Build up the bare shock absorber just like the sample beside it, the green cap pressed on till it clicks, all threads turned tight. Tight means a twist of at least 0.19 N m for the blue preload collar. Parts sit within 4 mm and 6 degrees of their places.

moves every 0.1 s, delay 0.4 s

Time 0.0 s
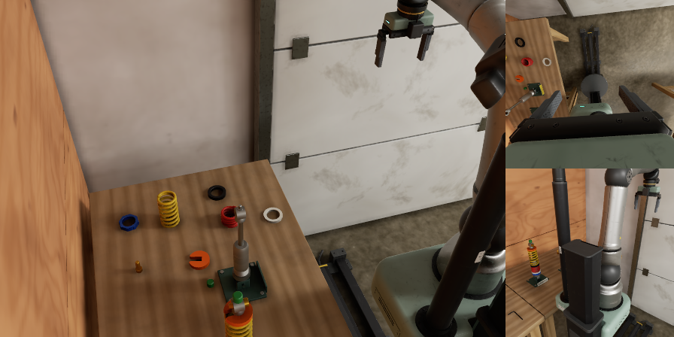C541 R595662537500600500596500527110e622614452

hold
B502500502
B506500509
B512500518
B519500528
B526500536
B532499544
B537497552
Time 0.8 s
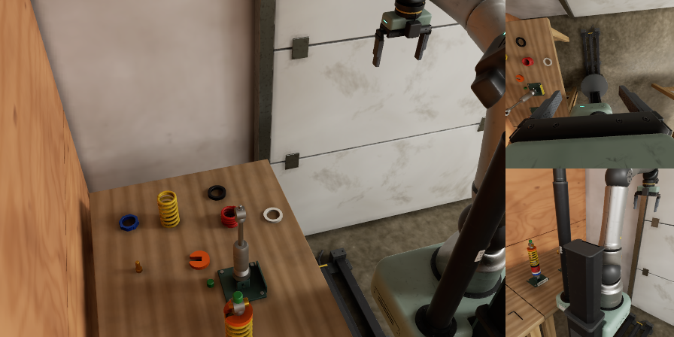C541 R593662538500600500596500529110e621614452

B542495559
B548492564
B552489569
B555486574
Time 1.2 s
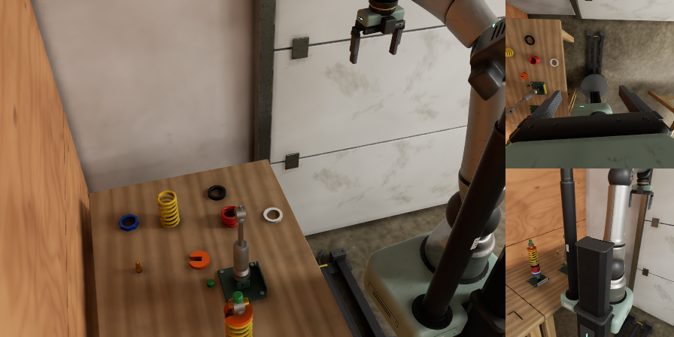C541 R576662544500600500592500540110e616614461

B557483577
B558478579
B558473580
B556471581
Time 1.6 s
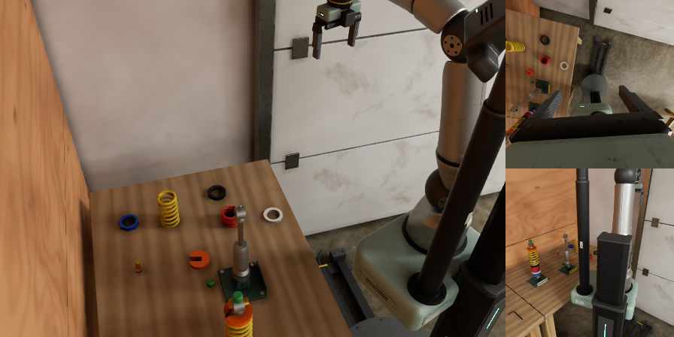C541 R551662552500600500582500558110e606614478

B554468580
B550465578
B545464575
B540464570
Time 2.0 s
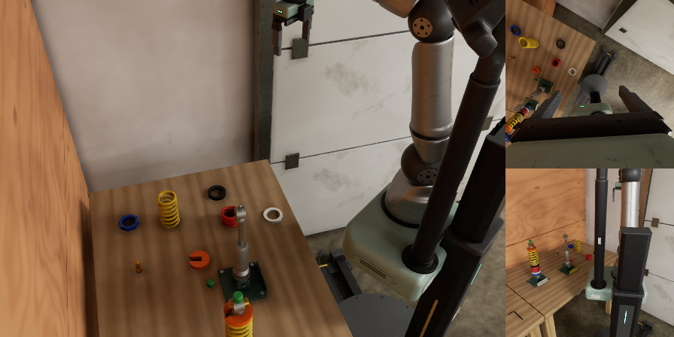C541 R524662558500600500565500576110e594614499

B535465565
B530467560
B524470554
B519474546
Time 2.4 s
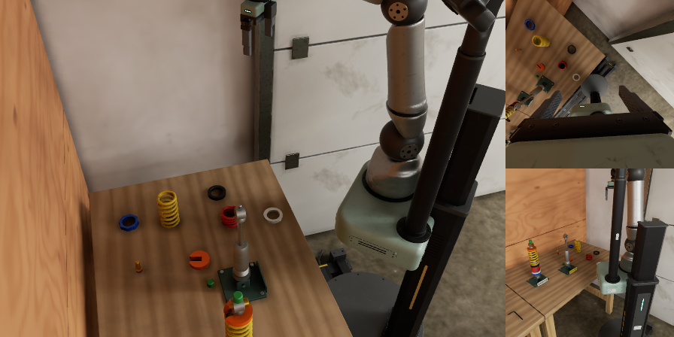C541 R502662560500600500546500589110e584614519

B515478538
B511482530
B508487521
B504493512
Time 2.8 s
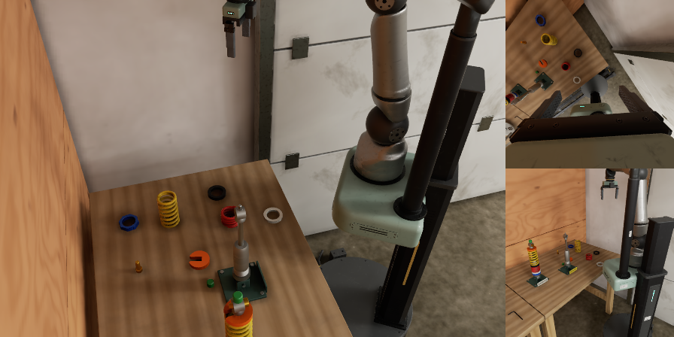C541 R490662558500600500529500596110e577614533

hold
hold
hold
hold
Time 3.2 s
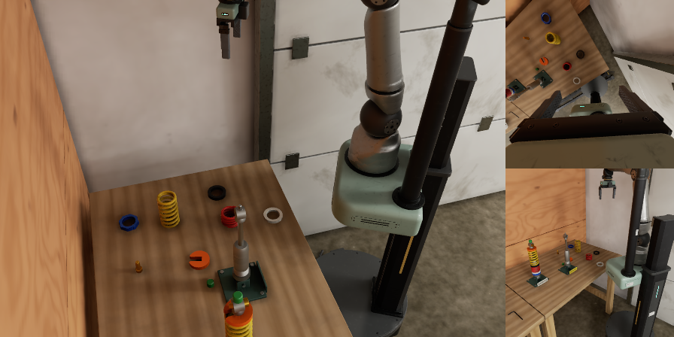C541 R486662557500600500521500598110e574614540

hold
hold
R496504499500498501500
R492509498501496502496
R485518497501493503500
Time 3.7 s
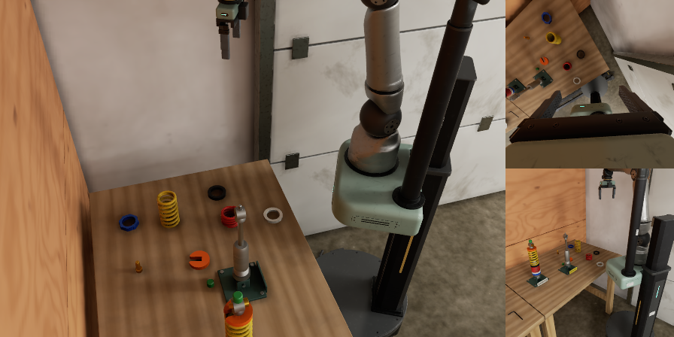C541 R486662556500600500521500598110e574614540

R478525496500490505496
R471532494500487507500
R467537493500485508496
R465539492500484508500
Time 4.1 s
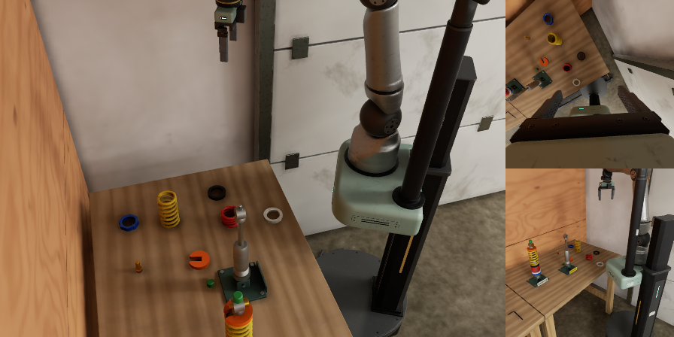C541 R484665556498600501517500599106e574614540

R465539493500484508495
R465539493499484509500
R465539493498484509496
R465540493498485508500
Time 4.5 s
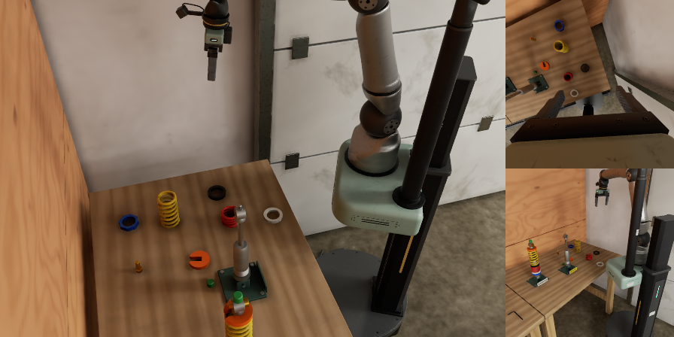C541 R471679553488599499496500600098e568616537

R465540493497484508496
R465539493496484508500
R466538493496484508496
R466539492496484508500
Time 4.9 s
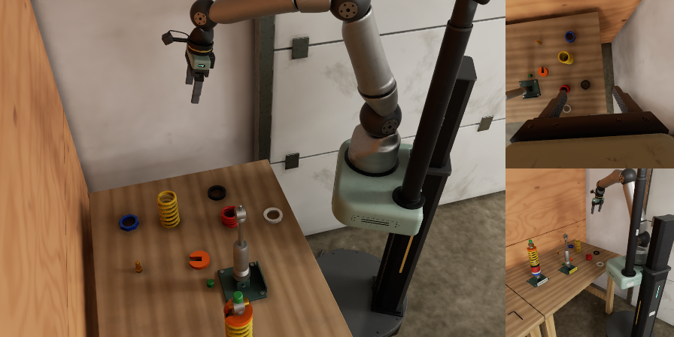C541 R455697550477597493472500596089e557619535

R467539492496484508497e466523510
R468539490495484507500
R471539486494485507500
R473539484494485507500
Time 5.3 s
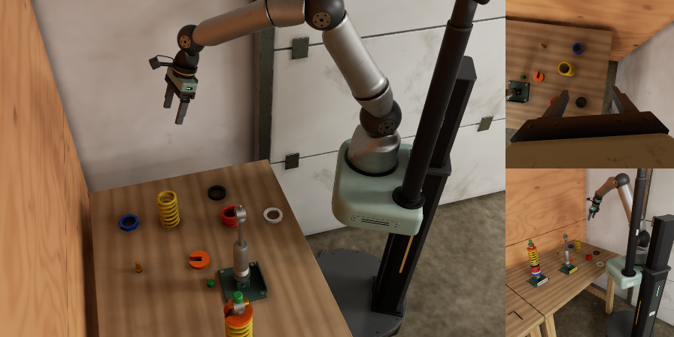C541 R440714547469593482450500587081e542626537

R476539480494485506497
R478540476494485505500
R481540475494485505500
R483539472494485505500
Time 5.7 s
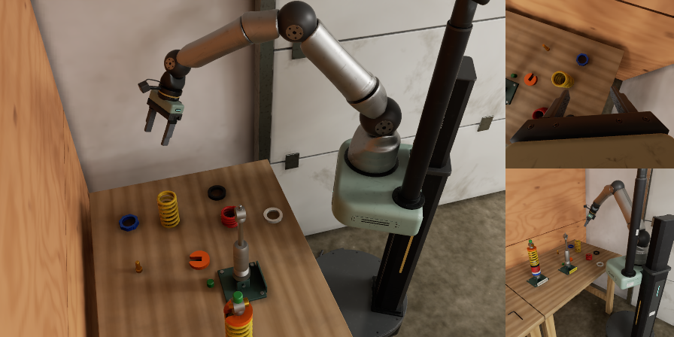C541 R427731542466588468431500573078e528637543

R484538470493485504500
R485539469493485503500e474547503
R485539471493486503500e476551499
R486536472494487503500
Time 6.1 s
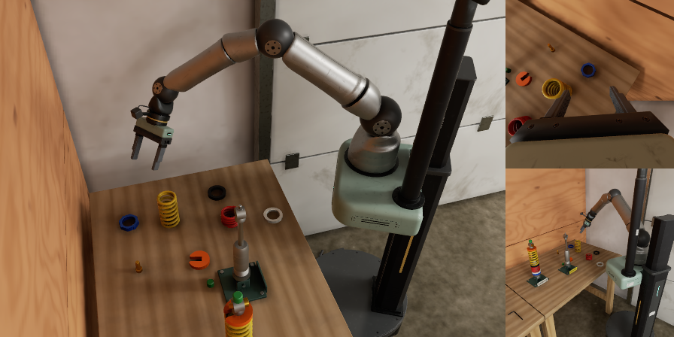C541 R418749532469583453416500555075e515652550

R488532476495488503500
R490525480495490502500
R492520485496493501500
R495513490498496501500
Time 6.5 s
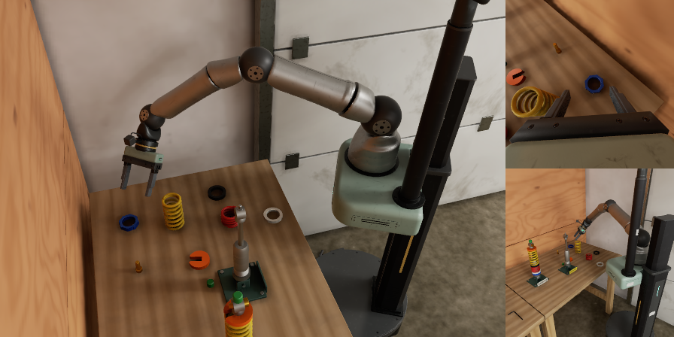C541 R411766519478576439406500535075e503673552

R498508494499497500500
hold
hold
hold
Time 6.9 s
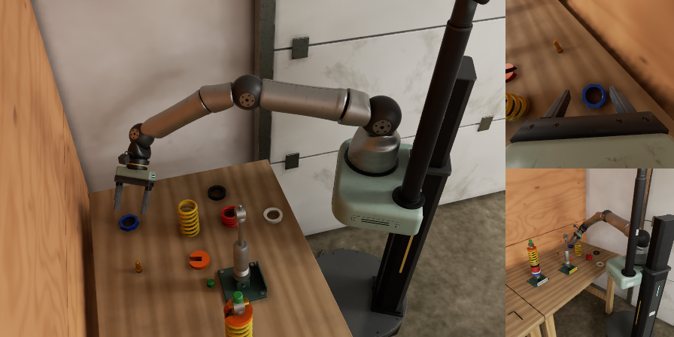C541 R407776511485571432402500521075e497694550

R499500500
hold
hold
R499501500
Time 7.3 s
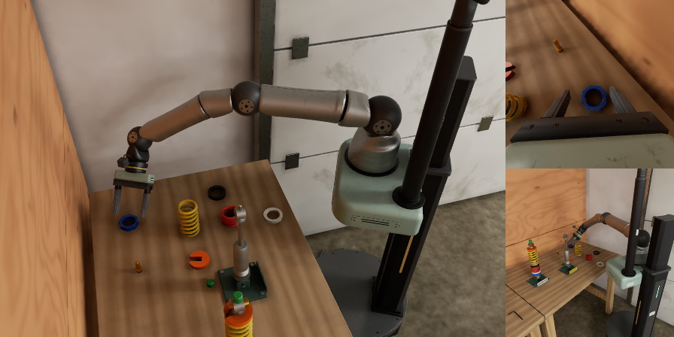C541 R407778510487571431402500519075e497698549

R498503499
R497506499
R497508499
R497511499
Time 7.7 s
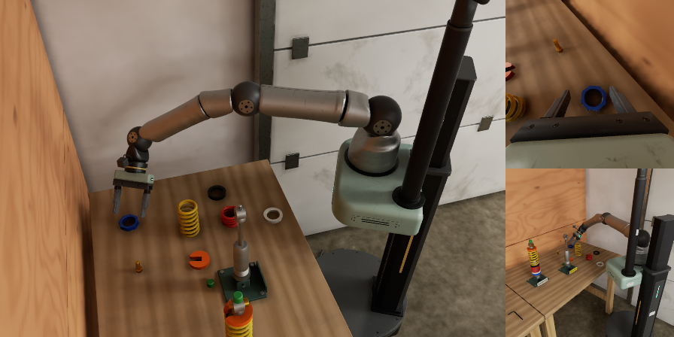C541 R406778510486571431402500519075e497699549

R498513499
R499513500
R499510500
R500507500
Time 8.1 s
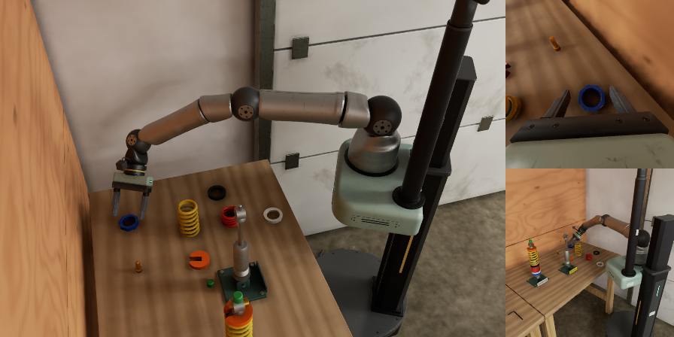C541 R405781510486571431402500519075e496703549

R500504500499500501460
R500502500499500501460
R500500501500500500460
R500500500501500499490
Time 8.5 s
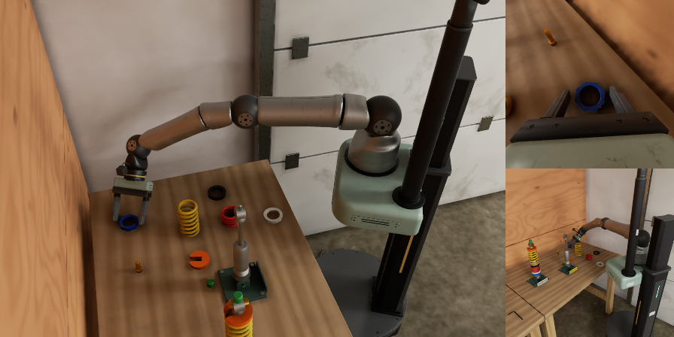C541 R405786509487571431402500519075e496709548

R500500500500500500490
R500500500500500500490
hold
R500500500500500500500
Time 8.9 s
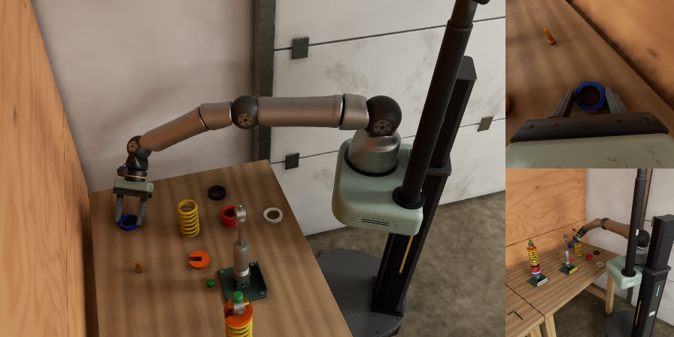C541 R405786510486571431402500519059e496710548

hold
hold
R501495499500499500500
R503488497500497500500
R507478495500493500500
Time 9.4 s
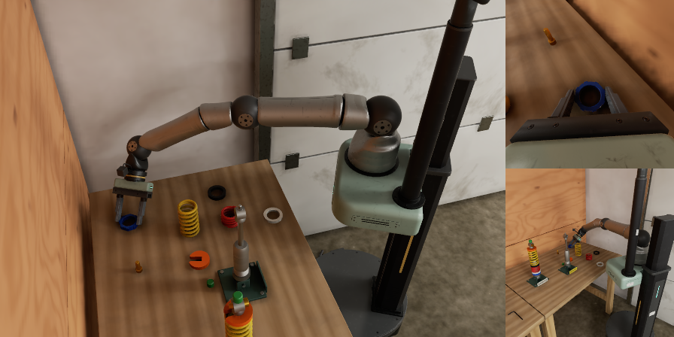C541 R405786510486571431402500519059e496710548

R511469494500490500500
R516461491500488500500
R520456488500487500500
R524457485500488500500
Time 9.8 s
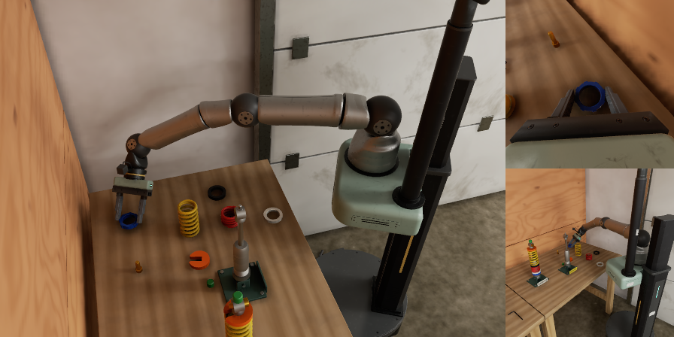C541 R406783509489571430401500516059e496708548

R527460484500488499500
R530462482500488499500
R532464480500489500500e513457489
R534465479500490500500
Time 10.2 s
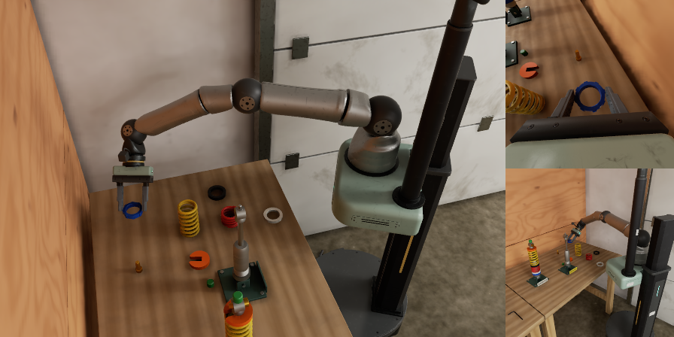C541 R413765504501571429400499498059e497695547

R535466479500490500500
R535466479500489499500
R535466478500489499500
R534466478500490500500
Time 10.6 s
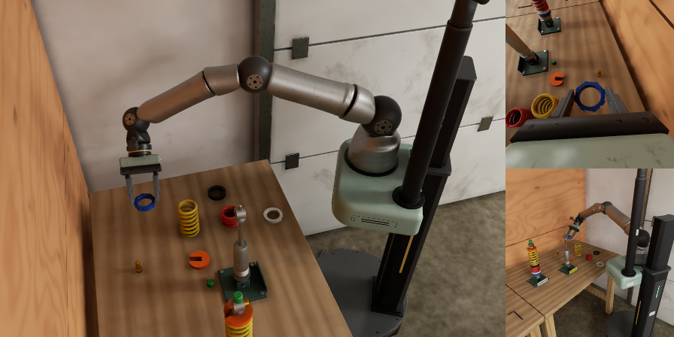C541 R427749496512571431402499482059e502676544

R534466479500490500500
R535466479500490500500
R534466479500490499500
R535466479500490499500
